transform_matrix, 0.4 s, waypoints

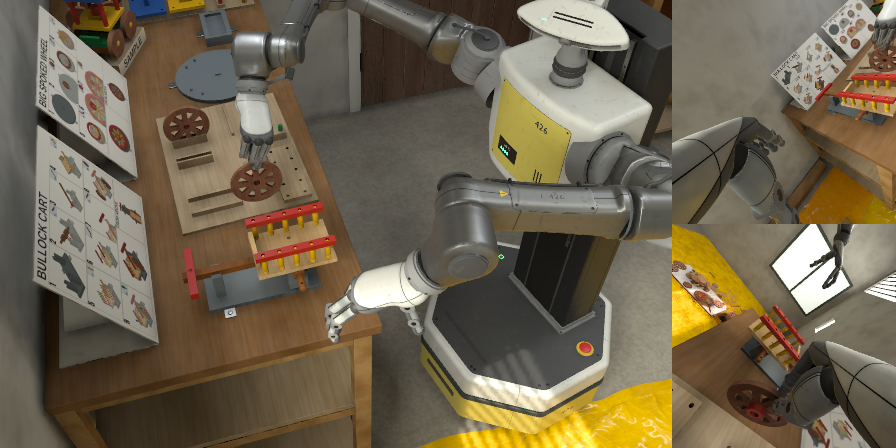R 667 -231 166, 29 -3 -96, 23 97 4, 0, tips 17 41 134, 18 58 135, 7 48 67, -11 46 60. L 688 320 293, 0 0 -100, -86 52 0, 104, tips 9 10 133, 25 -112 135, 7 -113 135, -11 -113 131. Base. Camera 996 826 1174, -29 -60 -74, -88 47 -3
right matrix: -0.930 0.226 0.290 0.667 0.228 0.973 -0.025 -0.231 -0.288 0.043 -0.957 0.166; gripper: 0.000; thumb: 0.017 0.041 0.134; index: 0.018 0.058 0.135; middle: 0.007 0.048 0.067; ring: -0.011 0.046 0.060
left matrix: -0.517 -0.856 0.002 0.688 -0.856 0.517 0.003 0.320 -0.004 0.000 -1.000 0.293; gripper: 0.104; thumb: 0.009 0.010 0.133; index: 0.025 -0.112 0.135; middle: 0.007 -0.113 0.135; ring: -0.011 -0.113 0.131
base: 0.000 0.000 0.000

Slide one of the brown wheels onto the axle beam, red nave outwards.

right matrix: -0.928 0.231 0.293 0.649 0.236 0.972 -0.020 -0.149 -0.289 0.051 -0.956 0.143; thumb: 0.021 0.077 0.114; index: 0.026 0.023 0.113; middle: 0.007 0.048 0.068
left matrix: -0.517 -0.856 0.002 0.688 -0.856 0.517 0.003 0.321 -0.004 -0.001 -1.000 0.293
